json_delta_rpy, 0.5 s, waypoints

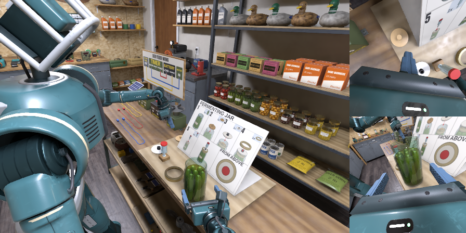R 449 -117 125, 11 98 -17, 99 -11 0, 110. L 487 377 125, 33 -13 -93, -37 -93 -1, 0. Camera 214 -573 663, 26 86 -44, 96 -29 1

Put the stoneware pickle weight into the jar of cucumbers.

{"right": {"position": {"x": -0.6, "y": -0.3, "z": -0.3}, "rotation": {"roll": -0.2, "pitch": -0.1, "yaw": -0.3}}, "left": {"position": {"x": 19.0, "y": 6.8, "z": -22.3}, "rotation": {"roll": 0.0, "pitch": 0.0, "yaw": 4.2}, "grip": 0.35}}
